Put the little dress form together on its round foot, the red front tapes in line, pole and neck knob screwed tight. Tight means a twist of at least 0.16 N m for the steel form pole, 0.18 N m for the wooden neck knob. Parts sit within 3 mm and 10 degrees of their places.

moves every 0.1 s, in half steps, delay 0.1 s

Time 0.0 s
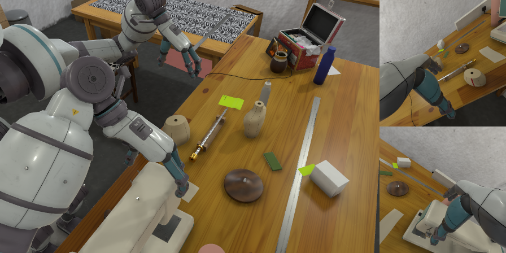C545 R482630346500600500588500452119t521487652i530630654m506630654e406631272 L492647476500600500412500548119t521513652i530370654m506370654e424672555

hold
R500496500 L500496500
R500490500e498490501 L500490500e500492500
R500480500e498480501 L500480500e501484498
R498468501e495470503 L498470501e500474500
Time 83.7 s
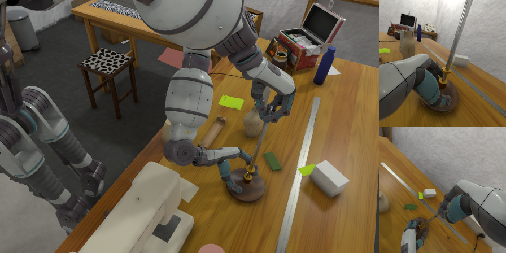C545 R552621387500600501593501463000t517556651i531560652m506563653e459503329 L549697386559569459432515428062t522483653i530400655m506402653e506592472

R512502501498604499500t508522490e557578528
R510504494498606501500e562620507
R511502489498608501500e559624518 Lt490509500m498499501
R509504488498610501500
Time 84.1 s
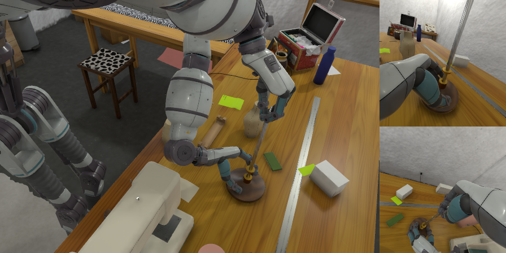C545 R553621388500600502542501409000t516556651i530560652m506563653e471523333 L549697386560569459432515428063t521484653i530400655m506402654e506592472

R507504491498610501500 Lt491508499m498498501
R504506495498608501500e539538577
R504504493497600503500 Lt493507499
R505504491497580503500e522532548 Lt493505499m497497501
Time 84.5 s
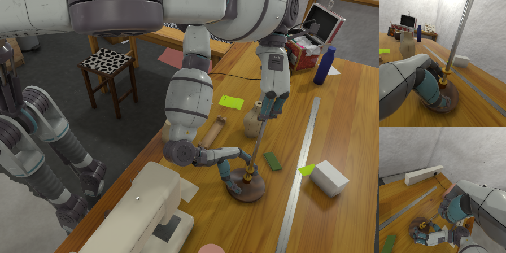C545 R553621387501600501467501406000t516556651i530560652m506563653e478533346 L549697386560569459432515428065t520487653i530400655m507402654e506592471

R503504490498556501500e512524526 Lm497496502
R500504492498528501500 Lt494504499
Lm497495502
Lt495503499
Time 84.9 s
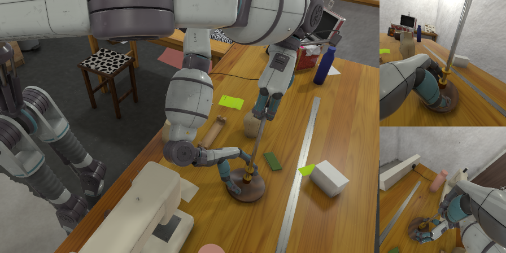C545 R553621387500600501444500417000t516556651i530560652m506563653e480536350 L549697386560569459432516428066t520487653i530400655m506401654e506592471

Lt495503500m496495502
Rt508520491i499491495m501495497 Lt496502500m496495502
Rt507508497i499500499m500502500 L499518502
R504504493498498499500t506490501i500513502m500510501 Lt496502500m496494503
R504502493498496499500t506482503i500516503m500510501 L501516502t497501500
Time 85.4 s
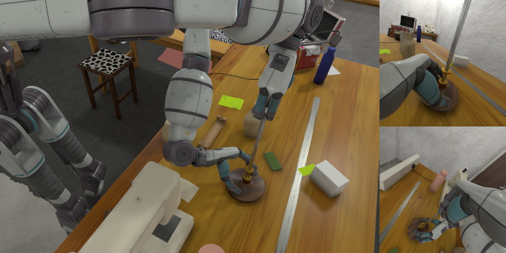C545 R553621387500600500445500417000t516555650i530562651m506565652e480537350 L549697385560569459432516428066t519487653i530400655m506400654e506592471

R502502494500486500500t505482503i500520503m500513502
R501504496500468500500i499518503m500516503 Lt499500500m496494502
R501504496500444500500i499515502m501516503 L501518504t500499500
R501504496500418500500i499513502m501514503e476456458 Lt502498500
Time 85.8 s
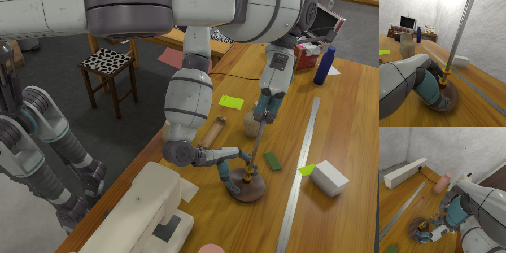C545 R553620387500600500464500407020t521537653i530578654m505577653e479534348 L548697385560569459432517429066t517487653i530400655m506401654e506591471

R502506494500398500500m501511503 Lt504497500m496493502
R501506496500390500500i498508502m501509503e463468417
R499506496500390500500i498505502e460492398
R502506494502390501500i498503501 Lm495493502
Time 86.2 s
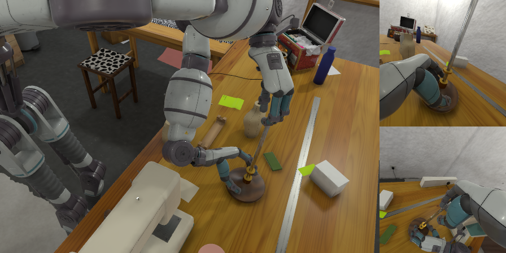C545 R553620388500600499538499408026t521537653i530584655m505582654e472527333 L548697385560569459432517429064t521485653i530400655m506400655e506591470

R502506492502390501500i498502501m502506502e446492394 Lm495493502
R502506494502390499500i498500500m502506502e439494396
R501506496502392499500i498498500m502505502 Lm495494501
R502506494502396501500i498497500e444516410 Lt498501500
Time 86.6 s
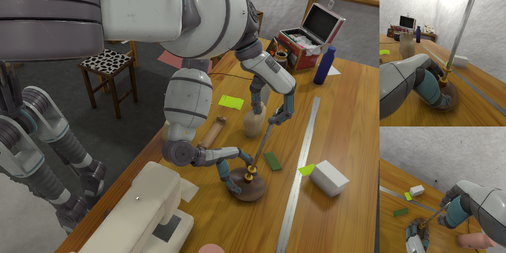C545 R552620388500600499588500453026t521537653i530585656m506581655e464526318 L548697385559569459432517429064t523484653i530400655m505397656e506591471

R502508494502404501500i498496499 Lm497497500
R504506495502416501500i498496499e460516441 Lt496501500m497498500
R505508497504428501500i497495499m501506502 Lt495502500m498499500
R507506498504436501500 Lm499500500
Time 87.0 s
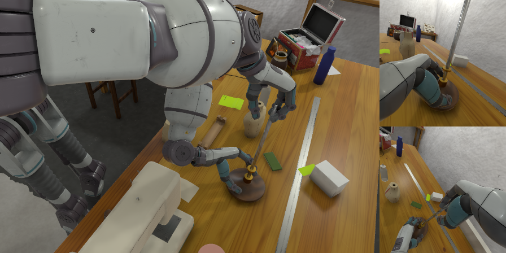C545 R551620387500600499598500522024t521537653i530582655m506579654e453529301 L548697385559569458432515429065t525483653i530400655m504396655e506591472

R507506498502438501500i497495499 Lt494502500m499501500
R507506498502440501500i498495499m502507503 Lt493502500m500501500
R507506498502442501500m502508503 Lt492502500m500502500
R504508499502444501500i498495499 Lt491502500
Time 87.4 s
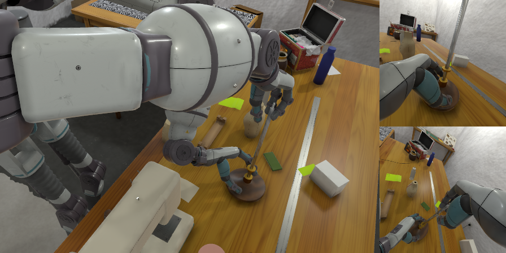C545 R551620387500600500580500561022t521536653i530580655m506577654e451537296 L548697386559569458432515428065t525484653i530400655m504397655e506591472

R504508499500442500500 Lt490502500m500502500
R504508499499436502500m502509502 Lt490501499m501503499
R506508502501432502500i498496498m502510502 Lt489501499
R506508502501428502500
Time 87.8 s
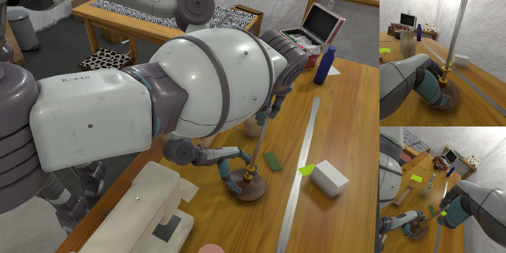C545 R551620386501600500546500589021t521537653i530579655m506577654e453552295 L549697386559569458432514428065t524484653i530400655m505398654e506591472

R503508503499420502500m502511503e542554545 Lt488501499m501503500
R503508503499412502500i498496499m502512503e555540565
R505508505499402502500e565532586 Lm500503500
R505508505497394503500m502512503e575524606 Lt489501499
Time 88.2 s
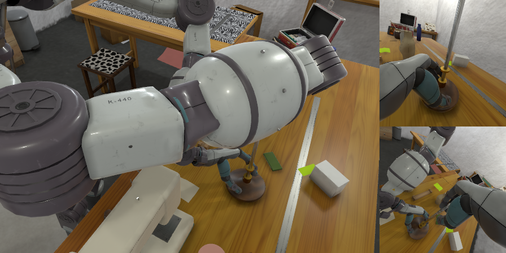C545 R551620385501600501495499600022t521537653i530580654m506577654e459559302 L549697385559569458432514428064t522484653i530400655m506399654e506591472

R505508505497388503500i497495499e575512620
R505508505497388503500e571502625 Lt490501499
R505508505495388503500m502512504e561492627 Lm499502501
R503508505496390501500m502512504e551488618 Lm499501501
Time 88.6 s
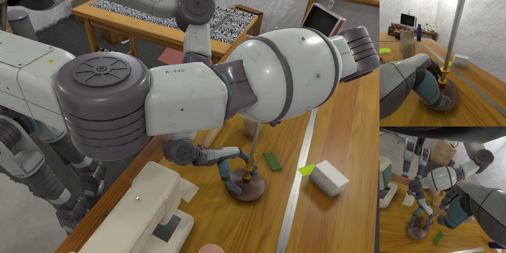C545 R552620385501600502419500559021t521537653i530579654m506578654e476562330 L549697386559569459432515428065t520486653i530400655m507401654e506591472

R502508507496392501500e537476601 Lt492499499
R503508505494396500500e526446586 Lt492497499
R503508503494410500500e517436565 Lt493497500m498499502
R504498501496430501500i500502501m500499500e507444541 Lt493497500m499499501
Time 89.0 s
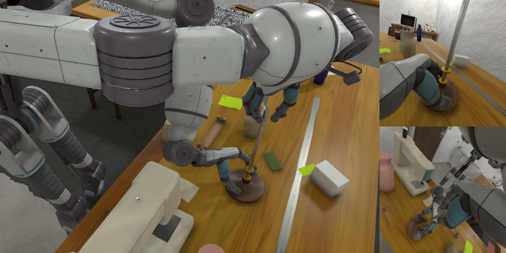C545 R553621386500600502400500498025t521537653i528575654m507589657e481557344 L548698386559569459432515428065t520486653i530400655m506401654e506592471

R502498499496456501500i502503501m498491497
Ri502503501m498491497 Lt494497499m499498501
R502502499498496499500m499494498 Lt494497499
Ri501501500 Lm499498501
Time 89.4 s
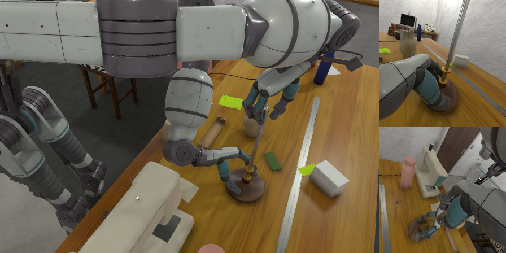C545 R553621385500600500404500472023t521537653i529578655m506581655e482550349 L548698386559569459432515428065t520485653i530400655m506401655e506592472

Ri500499500 Lt495497499
Rt500504500i500495500m500496500
R504504501500502500500t500505500m500495500 Lt496496499m499497500
Rt500505500i500494500m500495500
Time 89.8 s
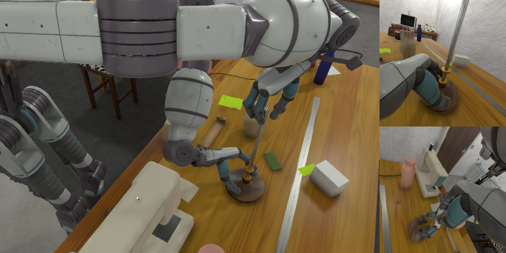C545 R553620385500600500404500472018t521538653i530576655m506578655e482549349 L548698385559570459432515428065t520485653i530400655m506401655e506592471

R504504501500504500500t500505500i500494500m500495500
R502504501500506500500t500504500i500494500m500495500 Lt497496500
R502504501499510502500t500504500i500494500m500494500
R502504499501522502500t500505500i500495500m500494500
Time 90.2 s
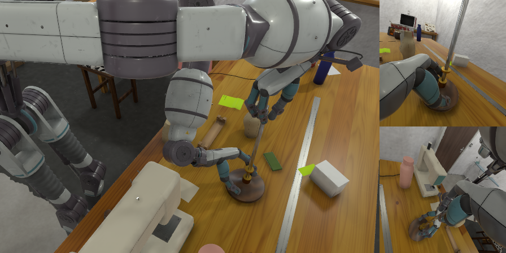C545 R553621386501600500403500476005t521544653i530568655m506571655e482550349 L548698385559570459432515428064t520485653i530400655m506400654e506592472

R502504501502540501500t500505500m500500499e497508489 Lm499498501
R501504498500566500500t500505498i500496498m500497498 Lt498497500
R499504498500592500500t501512495i500491496m501494497e486512446
R498506499502606501500t502518492i499487494m501491496 Lt498496500
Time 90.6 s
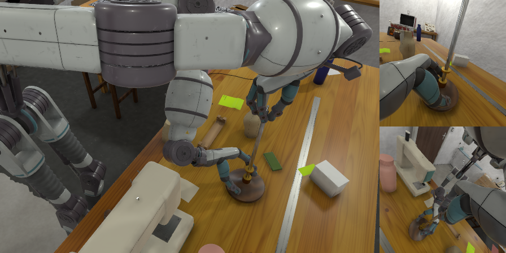C545 R552621386500600499402501522000t521548653i530563654m506570655e480552343 L548698385559570458432515428064t520485653i530400655m506400654e506591472

R499504498502608499500t502519493e463500399
R498504499502608499500i499492497m500490496 L503512503t498496500
R499502502502610499500e444486381
R501504502504610499500t503517494i500491496m501490496e437478383 Lt499497499m499498501
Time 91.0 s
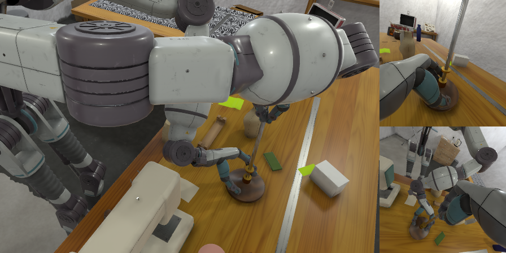C545 R552621386500600498438502579000t521549652i529560653m505570655e474552328 L548698385559570459432515428064t520484653i530400655m506399654e506591471

R501502504505610497500m501492496
R503502505505606497500e432456409
R503502505505600497500 Lt499498500
R503500505505590497500t503517494e449422459 Lm498499501
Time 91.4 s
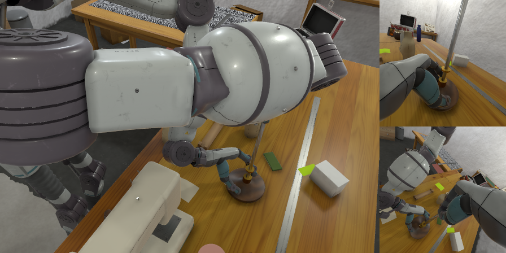C545 R551621386499600498520502598000t520551652i530558652m505569654e459541304 L548698385559570459432515428064t521483653i530400655m506398655e506592471

R503500505505582497500
R504500507503574497500e476384520
R504500507501564498500 Lt499499500m498500501
R505500505501546498500
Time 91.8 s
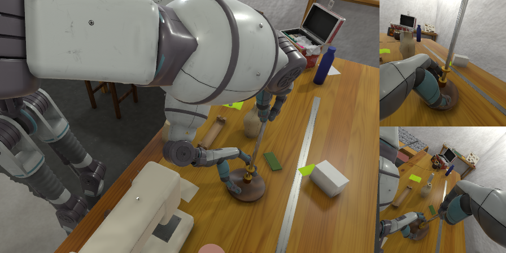C545 R551621387500600500564501577000t519551652i530558652m505569654e454525305 L548698385559570459432516429063t521483653i530400655m506399655e506591471

R505500504501532498500
R506500502500526500500t504514495i500494498m501493497
R504500499500526500500t504516494m502492497 Lt498499500
R504500501500526500500i499493497e503440565
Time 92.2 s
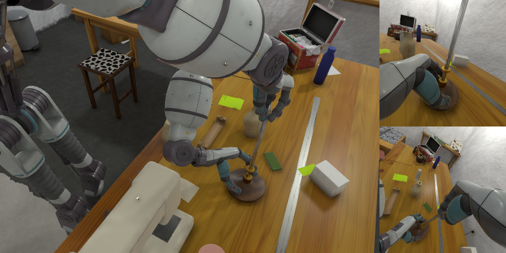C545 R551621387500600500582500557000t519551652i530558652m505569655e454503320 L548698385559569459432516429064t521484653i530400655m506399655e506592471

R505500504498526499500t504517494e501464542 Lt498500500m498500500
R505500504498526499500i499492497e500480523
R506500500500528500500e501486519
R504502501500534500500e502488517
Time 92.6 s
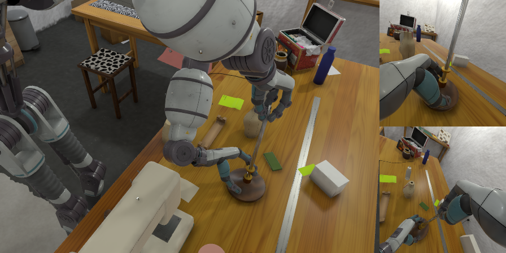C545 R552621388500600500591500542000t519550652i530557652m506569655e454498326 L549698386559569459432516429064t521484653i530400655m506399654e506591471

R508500502500536500500e504498509
R507500504500538500500t504516494i499493497m500491496e506514493
R508500500500538500500t505519493i499492496m500490496e505524481 Lm498501500
R506500500500538500500e506528477 Lt499501501m498501500
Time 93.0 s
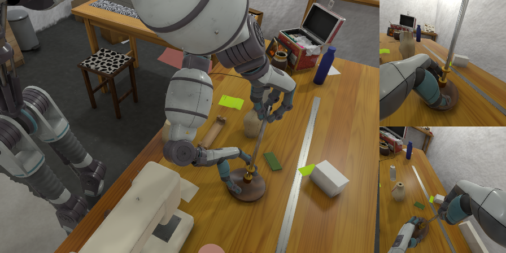C545 R552621388500600500599500517000t518550652i530557653m505569655e454498327 L549698386559569459432516429064t521484653i530400655m506399655e506591471

R507500498500552500500e514534485
R508500500500572500500 Lm498501500
R510500501498588499500e532500558
R510500501498598499500e543518564 Lt498502500
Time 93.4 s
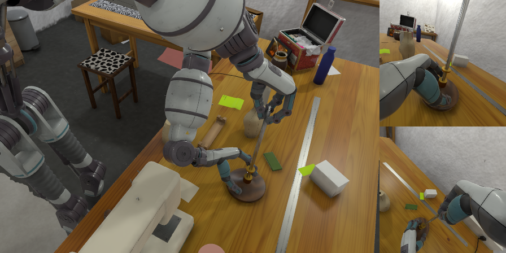C545 R553621388500600501594500467000t518550652i530557652m505568655e459503329 L549698385559569459432516429063t522484654i530400655m506399654e506592471

R508500500498604499500e552566531 Lt498502499m498501500
R507502496498606501500e559612506 Lm498501501
R505502491499608502500e560630508
R505502489499610502500e553600540
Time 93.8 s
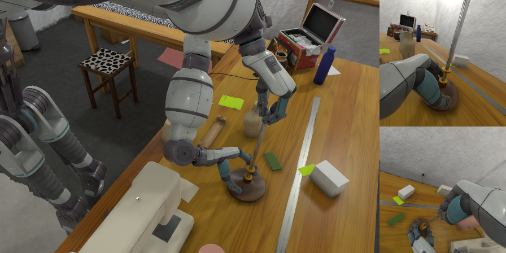C545 R554621388501600501546501411000t517549652i530557652m505569656e470522333 L549698386559569459432516429065t521485653i530400655m506400654e506592471

R502504492499610504500e546566567
R501504496497610503500e538540579
R499504496497604503500
R500504494499586504500e524538548
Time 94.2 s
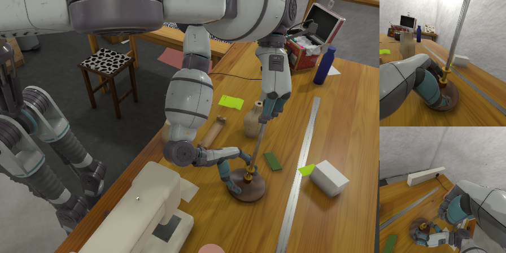C545 R554621387502600500478501402000t517549652i530557652m505569656e477531343 L549698386559569459432516428065t521486653i530400655m506400654e506591471

R498502491501562504500 Lt499499500
R498502491501532504500
hold
R499502496499502502500 Lt499499500
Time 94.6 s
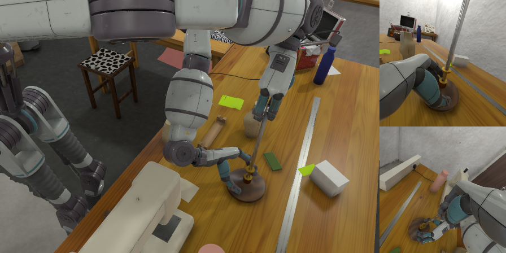C545 R554621387500600500444500417000t517549652i530557652m505569656e480537350 L549698386559569459432516429065t521485653i530400655m506400654e506592471

R499502498
Lm498500501
Lt499498500
Rt506511496i500501500m501496497
Rt505497499i500511501m500506499
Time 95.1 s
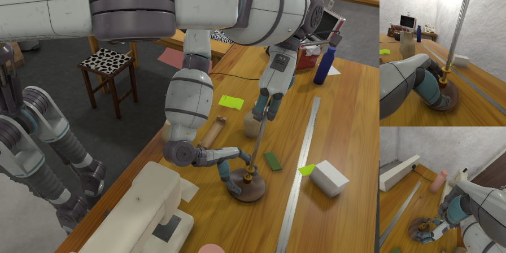C545 R554621387501600500444500417000t517549652i530557652m505569656e480537350 L549698386559569459432516429065t521485653i530400655m506400655e506592471

Rt504489501i501524504m500510500 Lm498499500
Rt504487502i500521503m500510500
Rt502489501i500515501m501506500
R500502500t500496500i500504499 Lt499499500
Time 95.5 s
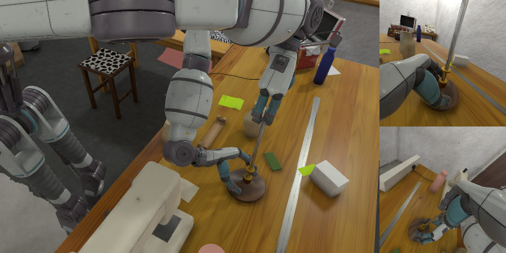C545 R554621386500600500444500417017t521540653i530576655m505578655e480537350 L549698386559570459432516429064t521484653i530400655m506399654e506592471

Ri500501500m501500500 Lm498501501
Rt499502500i500499500
Rt500501500
Ri500499500
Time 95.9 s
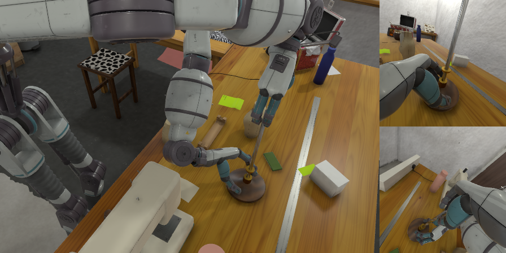C545 R553621386500600500444500417023t521537653i530580654m506579655e480537350 L549698386559570459432516429064t521484653i530400655m506399655e506592471

Lt499499500
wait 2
R504502501500478500500
R504502501500452500500
R501500502500424500500e480458468 Lt499500500
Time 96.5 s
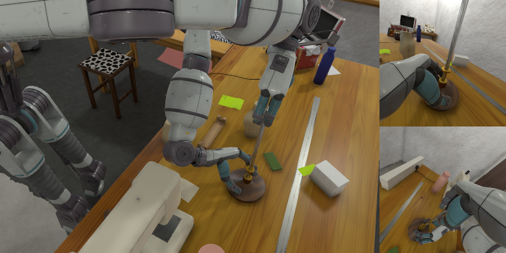C545 R554621386500600500458500409022t521537653i530579655m506579655e479535348 L549698386559570459432516429064t521484653i530400655m506399655e506592471

R501500502500402500500
R501500504500392500500e464448436
R499504502500390500500e462482411
R499502502502390499500
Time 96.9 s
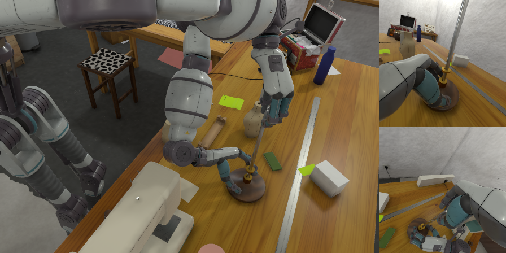C545 R554621387499600499531499405022t521537653i530579655m506579655e473527336 L549698386559569459432516429064t521485653i530400655m505400655e506592471

R498502499502390499500 Lt500499500m499500500
R498500501502392499500e443494397
R498500501502392499500
R498500501502394499500e441508405
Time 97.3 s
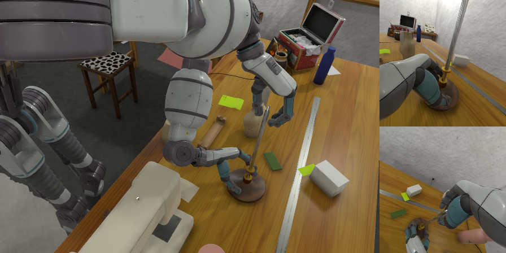C545 R553621388499600498589500455022t521537653i530579655m506579655e462527315 L549698386559570459432516429064t522484653i530400655m506399654e506591471

R497502497504398501500
R499502496504412501500e456516434
R502502494504428499500 Lt499500500m498501501
R501502498504436499500
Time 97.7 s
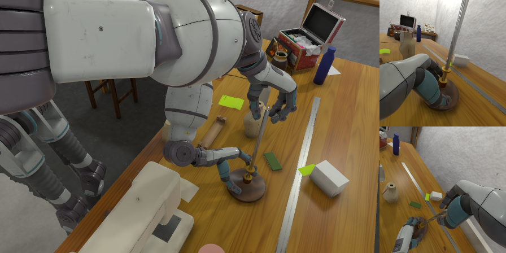C545 R552621388500600498598500519022t521537653i530579655m506579655e454529302 L549698386559570459432516429064t522484653i530400655m506399654e506592471

R501502498504440501500
R503502497504442501500
R505502495504444501500 Lm498501500
R503504497502446501500 Lt498500499
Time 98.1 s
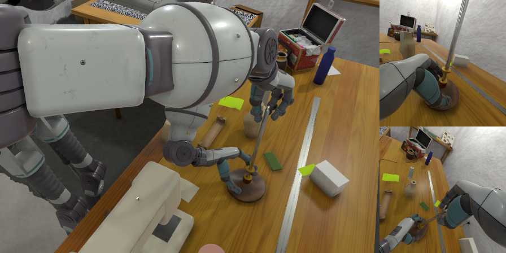C545 R552621387501600499581500558022t521537653i530579655m506579655e451536297 L549698386559570459432516429064t522484653i530400655m506400655e506592471

R501504496501446502500
R501504496501442502500
R503504497501438502500
R502504499501434502500
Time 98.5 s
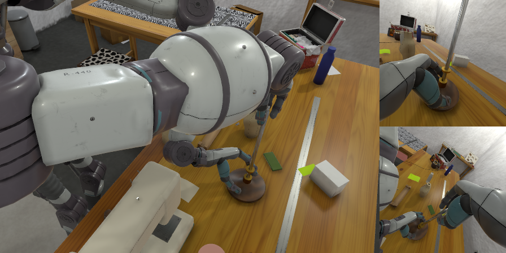C545 R552621387501600499555500583022t521537653i530579655m506579655e452546295 L549698386559570459432516428065t521485653i530400655m506400654e506592471

R502504499501426504500e536562535 Lt499499501
R502506499501416504500
R502504499501406504500e558538574
R502506499499398504500 Lm499501501
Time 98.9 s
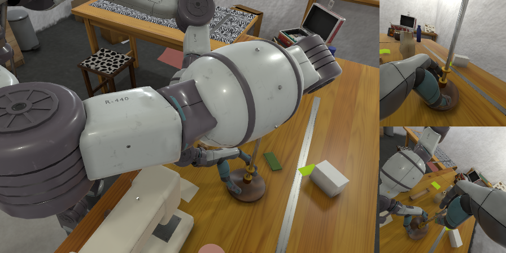C545 R551621386501600500493500600022t521537653i530579655m506579655e461561305 L549698386559570459432516429064t521484653i530400655m506399654e506592471

R504502499499392504500e573512613
R504506501497390503500 Lm499501501
R506502500497390503500e565492626
R504502501495390503500
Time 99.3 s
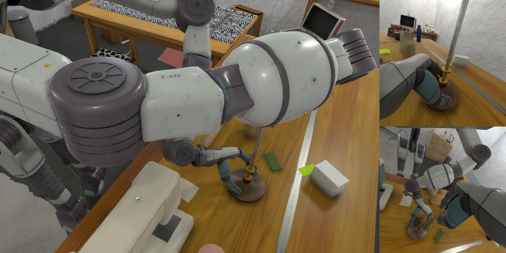C545 R552621386502600502424500565022t521537653i530579655m506579655e475563327 L549698386559570459432516428064t522484654i530400655m506400655e506592471

R504500501495392503500e542480611
R506498502495396503500e531454598
R506498502495406503500e522432579 Lt498499499
R504500501496424501500e512440553
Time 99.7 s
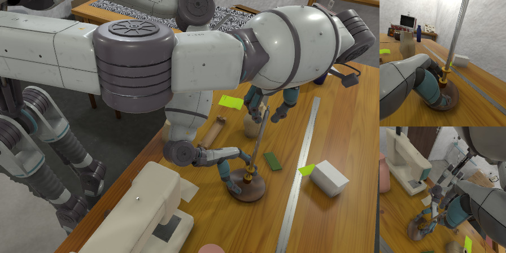C545 R553621386500600502400501497022t521537653i530579655m506579655e481555346 L549698386559570459432516428064t522485653i530400655m506400655e506592471

R504500501496446501500
R502498499496472501500 Lm498501500
Re502492507
hold
